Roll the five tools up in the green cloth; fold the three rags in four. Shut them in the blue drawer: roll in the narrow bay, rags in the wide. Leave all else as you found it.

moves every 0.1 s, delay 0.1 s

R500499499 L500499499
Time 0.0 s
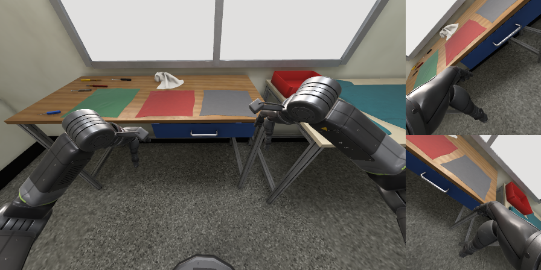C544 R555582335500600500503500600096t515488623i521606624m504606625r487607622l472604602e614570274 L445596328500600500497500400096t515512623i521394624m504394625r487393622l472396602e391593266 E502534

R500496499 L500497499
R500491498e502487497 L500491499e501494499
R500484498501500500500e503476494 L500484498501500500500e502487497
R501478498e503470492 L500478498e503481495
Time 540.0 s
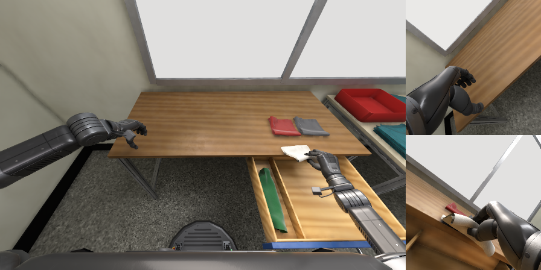C549 R629638333502569573503427569000t515537625i521552626m504552627r487548622l473549609e617602209 L434612339502600508479508403056t515489625i521418625m504417626r487417621l473415609e370568257 E500549

R499496486491502500500
R500501485492502501500
R500503485492502501500
R500505485492502500500
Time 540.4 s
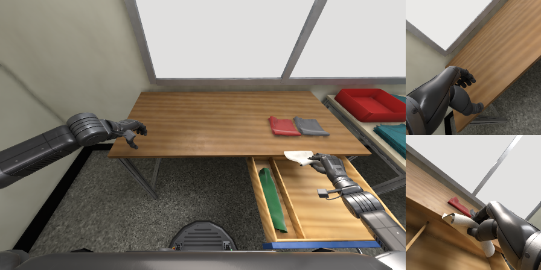C549 R629637326504577563506436577000t515537625i521552626m504552627r487548622l473549609e620596204 L434612339502600508479508403056t515489625i521418625m504417626r487417621l473415609e370568257 E500549

R499507486493501500500
R500507488494501501500
R500506490494501501500
R500504493496501500500
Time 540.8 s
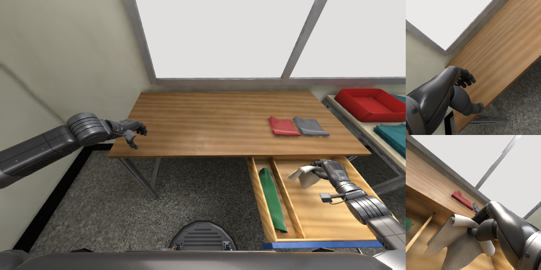C549 R629640320504583555508445583000t515537625i521552626m504552627r488548622l473549609e621591200 L434612339502600508479508403056t515489625i521418625m504417626r487417621l473415609e370568257 E500549

R500502496497501500500
R500501498
hold
hold
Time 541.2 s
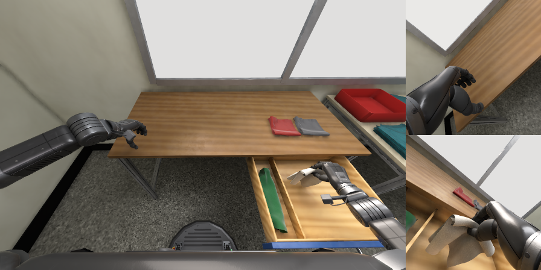C549 R629641318505585552509448585000t515537625i521552626m504552627r488548622l473549609e622589199 L434612339502600508479508403056t515489625i521418625m504417626r487417621l473415609e370568257 E500549

hold
hold
hold
R499500503
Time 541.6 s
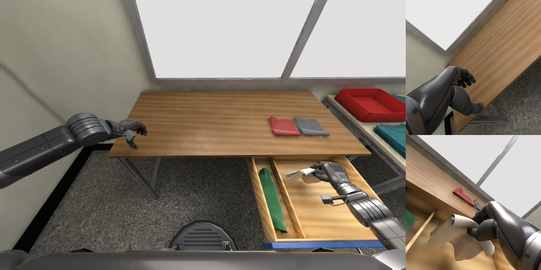C549 R629641318505585552509448585000t515537625i521552626m504552627r488548622l473549609e622589199 L434612339502600508479508403056t515489625i521418625m504417626r487417621l473415609e370568257 E500549

hold
hold
hold
hold
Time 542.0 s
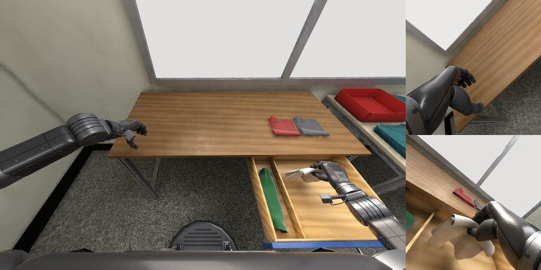C549 R629642319505585552509448585000t515537625i521552626m504552627r488548622l473549609e622590199 L434612339502600508479508403056t515489625i521418625m504417626r487417621l473415609e370568257 E500549

hold
hold
hold
hold
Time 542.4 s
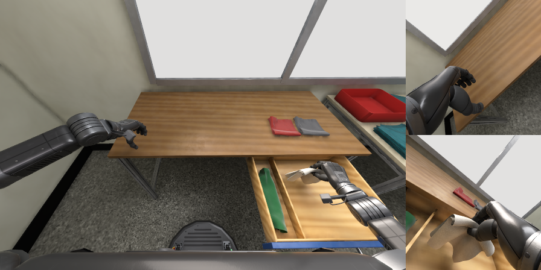C549 R629642319505585552509448585000t515537625i521552626m504552627r488548622l473549609e622590199 L434612339502600508479508403056t515489625i521418625m504417626r487417621l473415609e370568257 E500549

hold
hold
hold
hold
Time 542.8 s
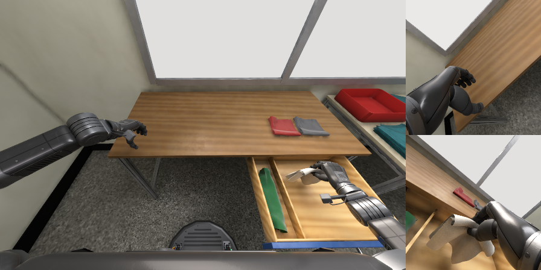C549 R629642319505585552509448585000t515537625i521552626m504552627r488548622l473549609e622590199 L434612339502600508479508403056t515489625i521418625m504417626r487417621l473415609e370568257 E500549

hold
hold
hold
hold
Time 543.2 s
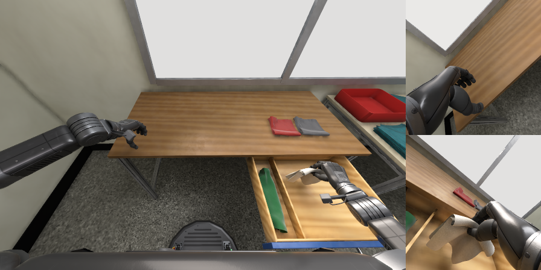C549 R629642319505585552509448585000t515537625i521552626m504552627r488548622l473549609e622590199 L434612339502600508479508403056t515489625i521418625m504417626r487417621l473415609e370568257 E500549

hold
hold
hold
hold
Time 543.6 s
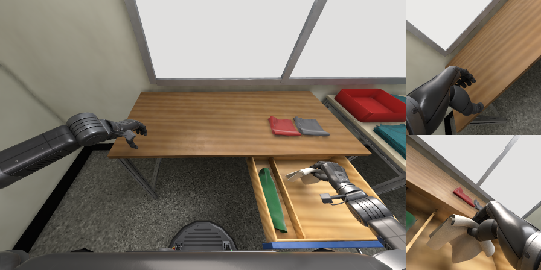C549 R629642319505585552509448585000t515537625i521552626m504552627r488548622l473549609e622590199 L434612339502600508479508403056t515489625i521418625m504417626r487417621l473415609e370568257 E500549

hold
hold
hold
R499500498
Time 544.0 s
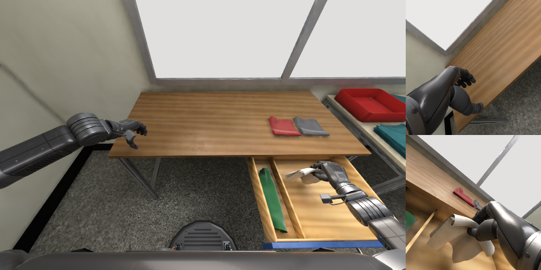C549 R629642319505585552509448585000t515537625i521552626m504552627r488548622l473549609e622590199 L434612339502600508479508403056t515489625i521418625m504417626r487417621l473415609e370568257 E500549

R499500495499500500500
R499500492498499500500
R499500490
R499502488498499500500
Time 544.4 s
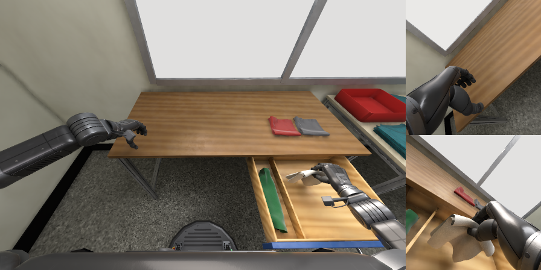C549 R629642316504586551508449586000t515537625i521552626m504552627r488548622l473549609e622588198 L434612339502600508479508403056t515489625i521418625m504417626r487417621l473415609e370568257 E500549

R499502485497499500500
R499502484497499500500
R499504484497500500500
R499506485496500500500
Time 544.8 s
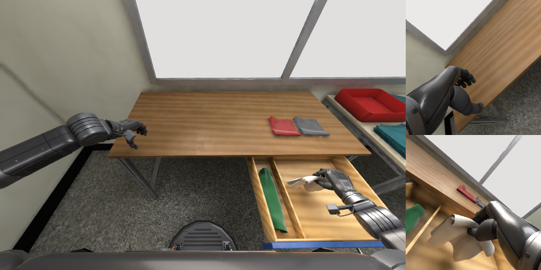C549 R628643309504588548507452587000t515537625i521552626m504552627r488548622l473549609e622584194 L434612339502600508479508403056t515489625i521418625m504417626r487417621l473415609e370568257 E500549

R498507486496499500500
R498507486496499500500
R499508487496499500500
R499509487496499501500
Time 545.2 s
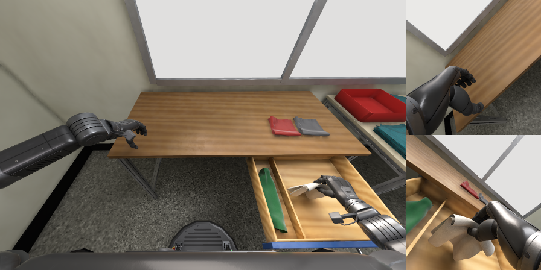C549 R628647301503590542506457590000t515537625i521552626m504552627r488548622l473549609e622579190 L434612339502600508479508403056t515489625i521418625m504417626r487417621l473415609e370568258 E500549

R499510487495499501500
R499510487495500500500
R499510488495500500500
R499511488495500500500
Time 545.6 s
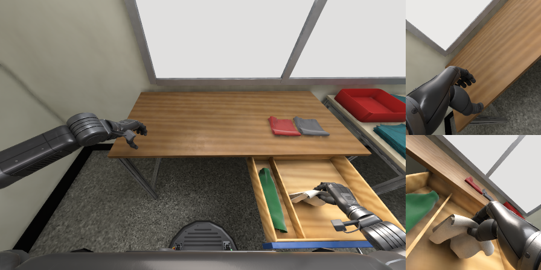C549 R627651295502593536506464593000t515537625i521552626m504552627r488548622l473549609e622576189 L434612339502600508479508403056t515489625i521418625m504417626r487417621l473415609e370568258 E500549

R500512489494500500500
R500512489494500500500
R500512489494500501500
R500512489494500501500
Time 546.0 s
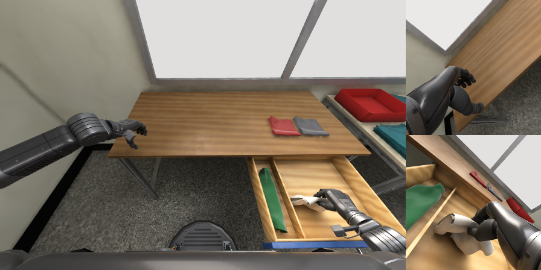C549 R627656290502595530506470595000t515537625i521552626m504552627r488548622l473549609e623575189 L434612339502600508479508403056t515489625i521418625m504417626r487417621l473415609e370568258 E500549

R500511489494500500500e499500499
R500511489494500500500e497502496
R500511489493500500500e499501499
R501511489492500500500e501499501
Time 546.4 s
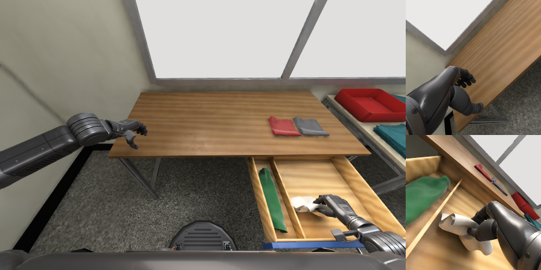C549 R627661285501598521506479598000t515537625i521552626m504552627r488548622l473549609e623574189 L434612339502600508479508403056t515489625i521418625m504417626r487417621l473415609e370568258 E500549

R501511489492500501500e501499501
R501511489492500501500e502499502
R501511489491500500500e503499504
R501509490492500500500e502499503
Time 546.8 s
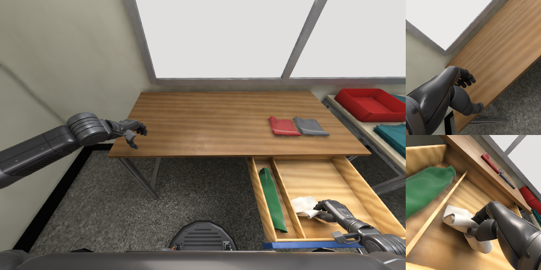C549 R628666279501600510506490599000t515537625i521552626m504552627r488548622l473549609e624574189 L434611339502600508479508403056t515489625i521418625m504417626r487417621l473415609e370568258 E500549

R501507492494500500500e502499503
R501505495495500501500e501501502
R500504496496500500500e500502501
R500501499498500500500e499501499
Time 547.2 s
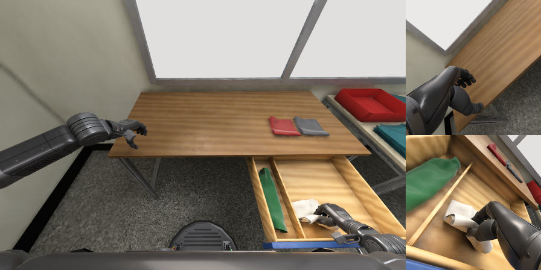C549 R628670276500600501506499600000t515537625i521552626m504552627r488548622l473549609e625573190 L434612339502600508479508403056t515489625i521418625m504417626r487417621l473415609e370568258 E500549

hold
hold
hold
Rt502522491i500489495m500492496r500501500l499502500
Rt501509496i500501499m500503498r499508500l499505500
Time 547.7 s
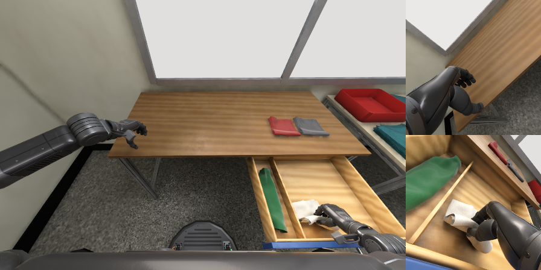C549 R628670275500600500506500600000t515537625i521552626m504552627r488548622l473549609e624574190 L434612339502600508479508403056t515489625i521418625m504417626r487417621l473415609e370568258 E500549

Rt500493499i500511500m500510498r500518500l499518501
Rt500487500i499516501m501515499r500520500l500519501
Rt500484500i500516499m501515499r501513500l501514500
Rt500491500i500508499m500509500r500506500l501507499
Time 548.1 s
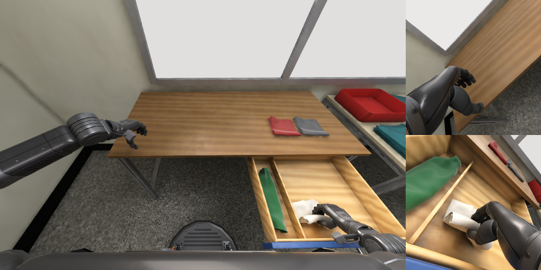C549 R628670275500600500506500600020t515529624i521565626m504564625r487566622l472567610e624574190 L434612339502600508479508403056t515489625i521418625m504417626r487417621l473415609e370568258 E500549

Rt500497500i500502499
hold
R500500500499500500500l500501500
R500499499497500500500
R499499498495501500500e497504498
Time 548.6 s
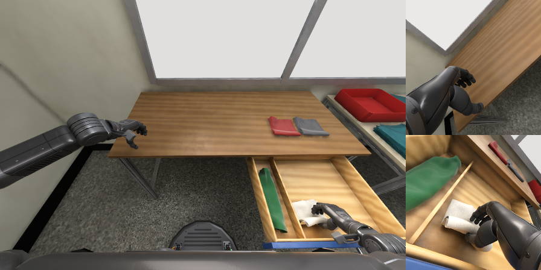C549 R629670275500600499506501600031t515524624i521570625m504570625r487569622l472571609e624574191 L434612339502600508479508403056t515489625i521418625m504417626r487417621l473415609e370568258 E500549

R499499498495501500500e496507498
R500498498495501501500e497505498
R500498498494501501500
R500499498494500500500e498505500
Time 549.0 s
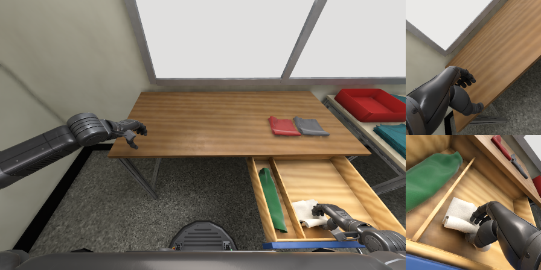C549 R628670274499600492507508599031t515524624i521570625m504570625r487570622l472572609e623576190 L434612339502600508479508403056t515489625i521418625m504417626r487417621l473415609e370568258 E500549

R500499498495500500500
R499498498495501500500e497505499
R499498497494500500500e497505498
R499498496494500501500
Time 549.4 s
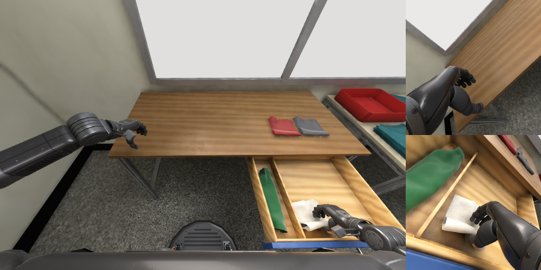C549 R628669272499599484508516598031t515524624i521570625m504570625r487570622l472572609e623577190 L434612339502600508479509403056t515489625i521418625m504417626r487417621l473415609e370568258 E500549

R500498496495500501500e499503500
R500498496495500500500e497505499
R499498496495500500500e497505500
R500498497495500500500e499503501
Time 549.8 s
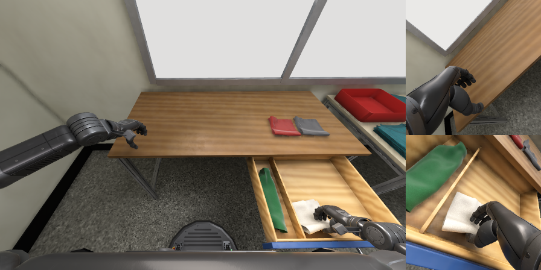C549 R628669270498597477508523597031t515524624i521570625m504570625r487570622l472572609e622579190 L434611339502600508479508403056t515489625i521418625m504417626r487417621l473415609e370568258 E500549

R500499499
hold
hold
hold
R500499500499500500500e499502500
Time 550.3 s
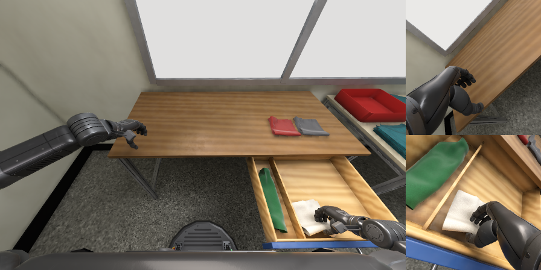C549 R628669269498596473508527596031t515524624i521570625m504570625r487570622l472572609e622580190 L434612339502600508479508403056t515489625i521418625m504417626r487417621l473415609e370568258 E500549

R500498500497500501500e499504501
R500497499495500501500e500505503
R500497498493500501500e501504504
R500496499493500500500e502504506
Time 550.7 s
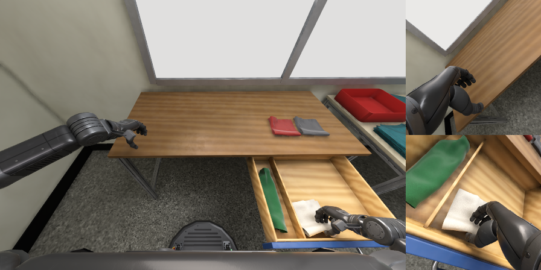C549 R628667267497594466508534594031t515524624i521570625m504570625r487570622l472572609e621582191 L434611339502600508479508403056t515489625i521418625m504417626r487417621l473415609e370568258 E500549

R500496499493500500500e502504507
R499494499e499504502
R499491500498500501500e496504497
R499490500e494505495
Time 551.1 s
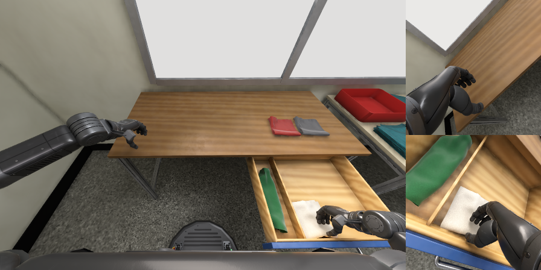C549 R628666266497592461508540592031t515524624i521570625m504570625r487570622l472572609e622583192 L434611339502600508479508403056t515489625i521418625m504417626r487417621l473415609e370568257 E500549

R500489501501500500500e493505494
R500489501e493505494
R500489501e494505495
R500489501501500500500e494506496
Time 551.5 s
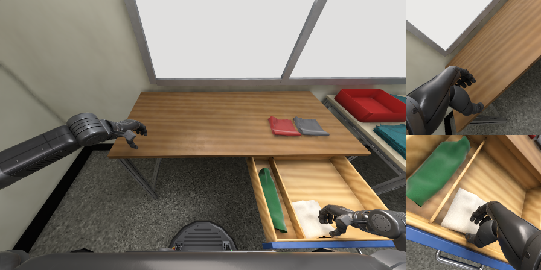C549 R628661266496592461507539592031t515524624i521570625m504570625r487570622l472572609e619585190 L434612339502600508479509403056t515489625i521418625m504417626r487417621l473415609e370568258 E500549

R499490501e493506495
R499492501e493507496
R500493501e494507498
R500497501500500500500e497504499
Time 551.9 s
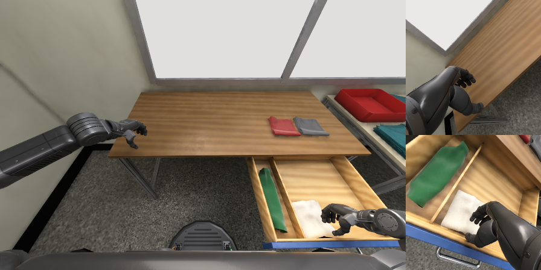C549 R628658267496593462507538592031t515524624i521570625m504570625r487570622l472572609e616588188 L434612339502600508479509403056t515489625i521418625m504417626r487417621l473415609e370568258 E500549

hold
R500499501
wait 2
R500496505503500500500e495505498
R500492509506500499500e490510497
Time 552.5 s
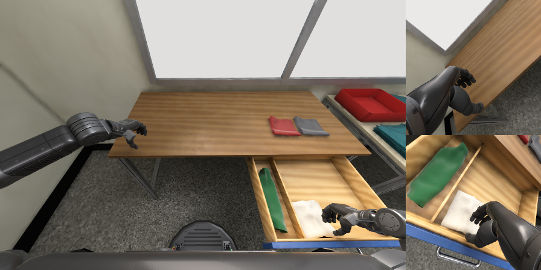C549 R628657267496593463507538592031t515524624i521570625m504570625r487570622l472572609e615589188 L434611339502600508479508403056t515489625i521418625m504417626r487417621l473415609e370568258 E500549

R501487514509500499500e486515497
R501484517512500499500e487513497
R501483519513500499500e490510497
R501483519513500498500
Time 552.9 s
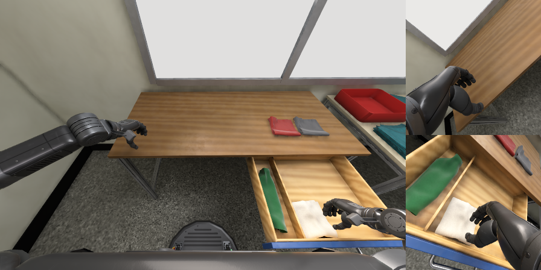C549 R629651273498597477508523597031t515524624i521570625m504570625r487570622l472572609e610595186 L434612339502600508479508403056t515489625i521418625m504417626r487417621l473415609e370568258 E500549

R501483519513500498500
R501483520512500499500
R500484522511500500500
R500484523509500499500
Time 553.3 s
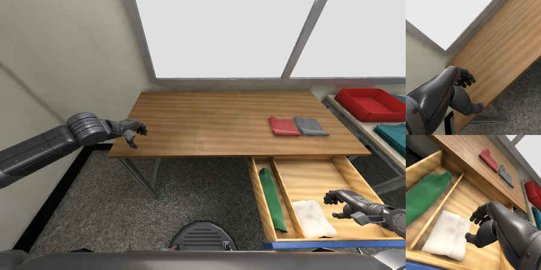C549 R629645281500600494508506599031t515524624i521570625m504570625r487570622l472572609e607597186 L434611339502600508479508403056t515489625i521418625m504417626r487417621l473415609e370568258 E500549

R499484525507500499500
R499484527505500499500
R498485528505500500500
R498485528505500500500
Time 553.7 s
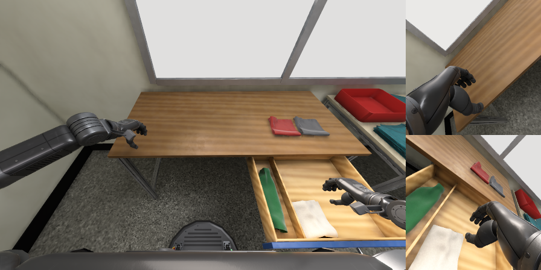C549 R629637293501600505508494600031t515524624i521570625m504570625r487570622l472572609e610600193 L434611339502600508479508403056t515489625i521418625m504417626r487417621l473415609e370568258 E500549

R498485528505500500500
R498485527504500500500
R498485527504500499500
R499485526505500499500
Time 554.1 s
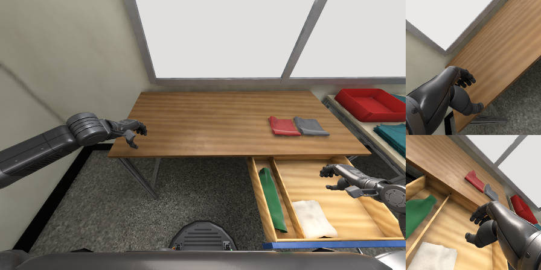C549 R628632304501599512508488599031t515524624i521570625m504570625r487570622l472572609e614601199 L434611339502600508479508403056t515489625i521418625m504417626r487417621l473415609e370568257 E500549

R499488522504500500500
R499491516503500500500
R499495509
hold
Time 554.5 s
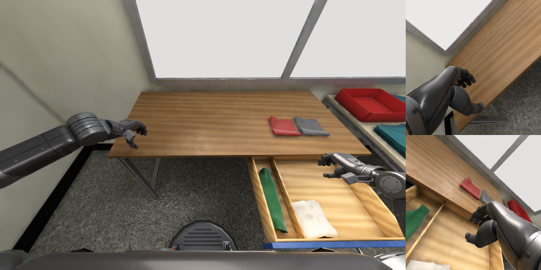C549 R628627313501598517508482598031t515524624i521570625m504570625r487570622l472572609e617601206 L434611339502600508479508403056t515489625i521418625m504417626r487417621l473415609e370568257 E500549

hold
hold
hold
hold
B498494503
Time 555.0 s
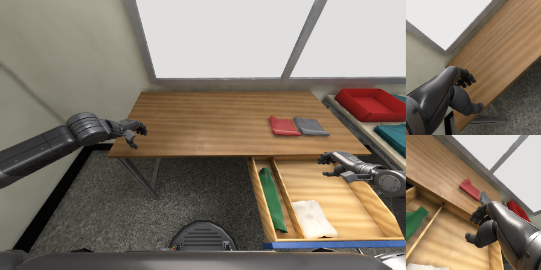C549 R628627314501598518508482598031t515524624i521570625m504570625r487570622l472572609e617601207 L434611339502600508479508403056t515489625i521418625m504417626r487417621l473415609e370568257 E500549

B495485507
B492474512
B489464517
B486454521
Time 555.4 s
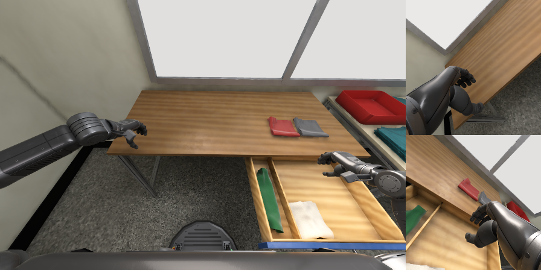C549 R629626313502598518508482598031t515524624i521570625m504570625r487570622l472572609e617601206 L435612339502600508479508403056t515489625i521418625m504417626r487417621l473415609e371568259 E500549

B484448523
B482444526
B482441528
B482440528
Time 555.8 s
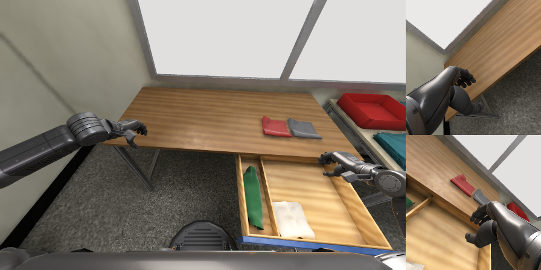C549 R628627313501598518508482598031t515524624i521570625m504570625r487570622l472572609e614601206 L435611339502600508479508403056t515489625i521418625m504417626r487417621l473415609e368568260 E500549

R500500501 B482442526
B483445525
B485450523
B487457520
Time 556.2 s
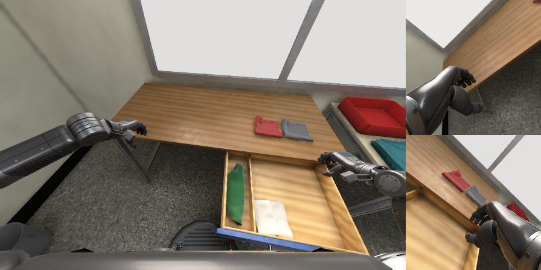C549 R628627314501598518508482598031t515524624i521570625m504570625r487570622l472572609e616601207 L434611339501600508479509403056t515489625i521418625m504417626r487417621l473415609e369568258 E500549

B489466516
B492476511
B496486506
hold
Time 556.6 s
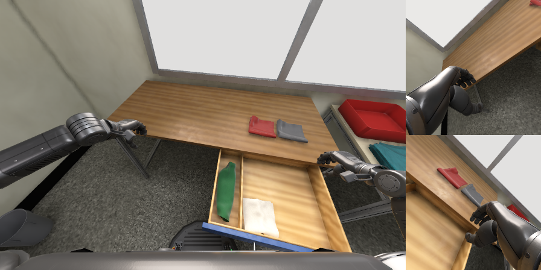C549 R627627314501598518508482598031t515524624i521570625m504570625r487570622l472572609e615601207 L433611339501600508479509403056t515489625i521418625m504417626r487417621l473415609e368568258 E500549

hold
hold
hold
hold
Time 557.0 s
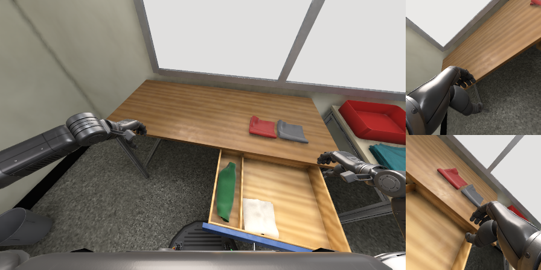C549 R628626313502598518508482598031t515524624i521570625m504570625r487570622l472572609e618601206 L434612339502600508479508403056t515489625i521418625m504417626r487417621l473415609e371568257 E500549

hold
hold
hold
hold
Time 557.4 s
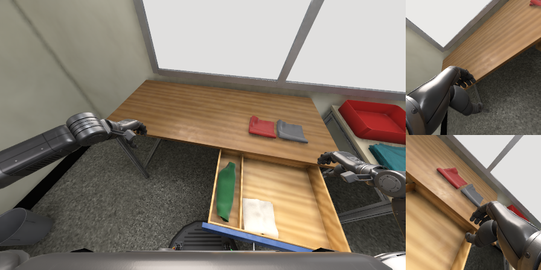C549 R628627313501598518508482598031t515524624i521570625m504570625r487570622l472572609e617601207 L434611339502600508479508403056t515489625i521418625m504417626r487417621l473415609e370568257 E500549

R499499505t500495500i500505500m500505500r500506500l500506500
R500499510499501500500t500489500i500511500m500511500r500511500l501510500
R501499515498501500500t500489500i500511500m500511500r500511500
R500500520497502500500t500493500l500507500
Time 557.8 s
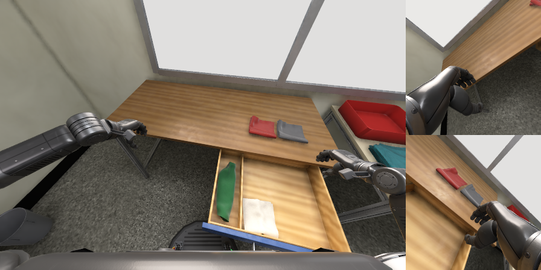C549 R628626317501599516509484598049t515515624i521579625m504579625r487579622l473580609e619601210 L434611339502600508479509403056t515489625i521418625m504417626r487417621l473415609e370568257 E500549

R499500526496502500500m500502500
R499499530496502501500
R500499532496502501500
R500499531496503501500
